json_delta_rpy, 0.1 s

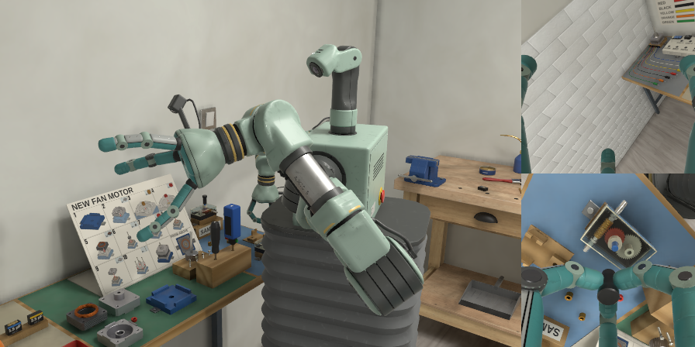R 365 -364 112, 3 -1 -100, 11 99 -1, 12, tips 0 -14 132, 13 7 132, -12 7 131. L 205 619 564, 74 60 -29, 63 -77 0, 142, tips 0 82 147, 71 -41 147, -71 -41 147. Base. Camera -250 1225 793, 35 -89 -28, -93 -37 0

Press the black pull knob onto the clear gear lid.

{"right": {"position": {"x": -1.5, "y": -0.4, "z": -2.6}, "rotation": {"roll": 0.1, "pitch": 0.3, "yaw": 0.0}, "grip": 0.00}}
